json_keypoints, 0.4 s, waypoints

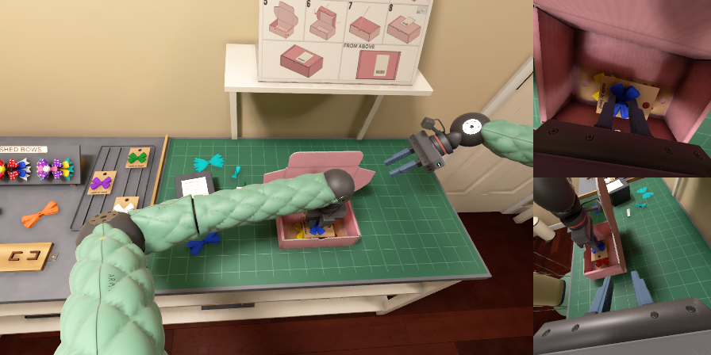R 723 -213 206, -4 71 -70, 100 2 -4, 33. L 614 -3 58, 1 1 -100, 3 -100 -1, 23. Base. Camera 249 224 796, 59 -9 -80, -5 -100 7
{"right": {"points": [727.8, -298.9, 289.7, 696.4, -214.1, 206.6, 748.9, -212.9, 204.5]}, "left": {"points": [613.1, -3.6, 178.1, 614.4, -24.2, 58.0, 613.0, 18.9, 58.3]}, "base": [0.0, 0.0, 0.000]}

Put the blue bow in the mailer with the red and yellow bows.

{"right": {"points": [727.6, -299.1, 289.7, 696.2, -214.2, 206.7, 748.7, -213.0, 204.6]}, "left": {"points": [612.6, -2.5, 152.3, 614.1, -22.8, 32.2, 612.8, 19.4, 32.5]}}
